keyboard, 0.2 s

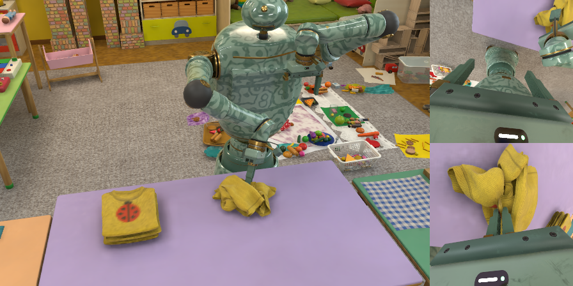R 114 897 1096, -24 84 -48, -37 -53 -76, 6. L 306 630 1274, 0 100 0, -97 0 -23, 110. Base. Camera 1683, 0 55 83, 100 1 0

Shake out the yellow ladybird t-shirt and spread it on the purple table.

R> a1 r13 x6
